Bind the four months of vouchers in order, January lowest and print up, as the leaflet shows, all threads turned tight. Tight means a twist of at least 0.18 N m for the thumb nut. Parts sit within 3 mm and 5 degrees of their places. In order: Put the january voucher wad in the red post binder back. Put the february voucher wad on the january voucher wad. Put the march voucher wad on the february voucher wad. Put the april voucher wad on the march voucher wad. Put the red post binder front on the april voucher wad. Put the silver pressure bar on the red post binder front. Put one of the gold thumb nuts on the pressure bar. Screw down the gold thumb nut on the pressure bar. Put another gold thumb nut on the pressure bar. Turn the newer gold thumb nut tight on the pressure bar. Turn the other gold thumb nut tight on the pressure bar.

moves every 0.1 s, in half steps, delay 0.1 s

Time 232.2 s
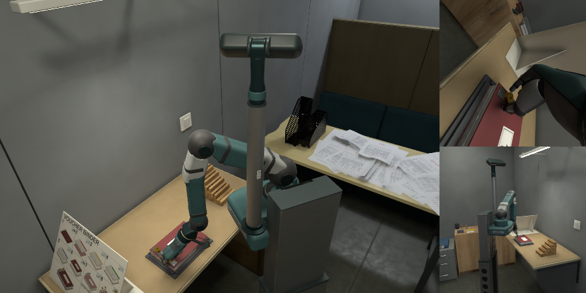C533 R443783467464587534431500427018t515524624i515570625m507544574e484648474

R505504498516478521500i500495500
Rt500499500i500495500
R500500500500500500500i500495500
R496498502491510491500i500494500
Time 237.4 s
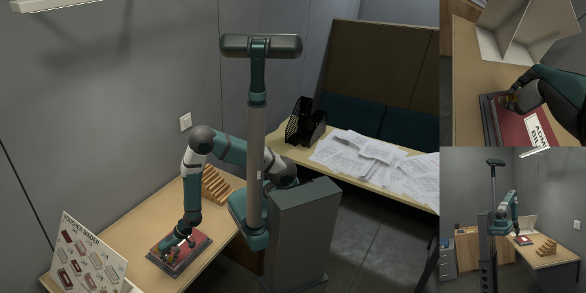C533 R442783467500600494400499491007t510529624i517559625m506544565e485644479

Rt509522493i502481492
Rt503508498i500493498m500500501
Rt500499500i500501500
R502498510t499497500i500503500
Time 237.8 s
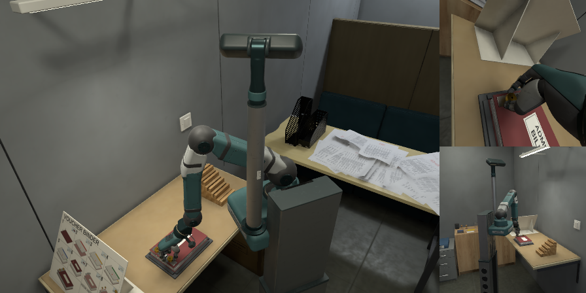C533 R442782467500600494400499492010t511528624i517562625m506544564e485644479

R501496508t499495500i500503500
R502488504t501492500i499508500m500499505
R503476503t503494500i498509499m500499507
R507460515500502500500t504497501i498506500m500500506
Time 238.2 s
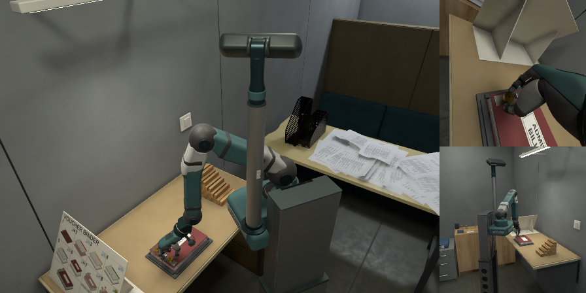C533 R442780468500600494400500492021t512521624i517570625m506543569e487641480

R509448531502506499500t503496500i499506500m500500505
R518444555502510499500t502485500i500516500
R525448576503514501500t501485500i500516500m500500502
R529452588504516500500
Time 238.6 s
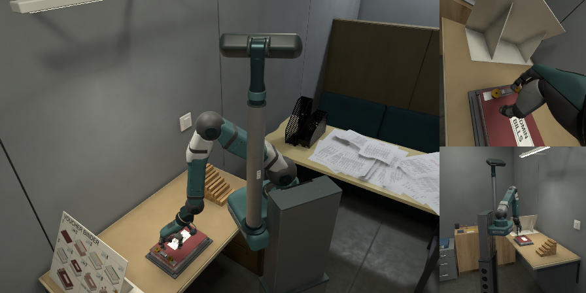C533 R446769478499600495400499499040t515509624i516585625m506543574e494631487

R529452590504518498500
R529452590504518498500t500498500
R530452592504518500500
R529454590504518500500
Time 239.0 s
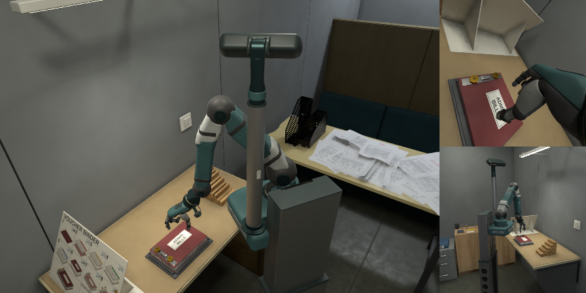C533 R453759496499600497401499512047t515504624i515589625m506543574e505622496

R526456583504518498500
R521466565504514498500
R514476546504510498500
R508488527
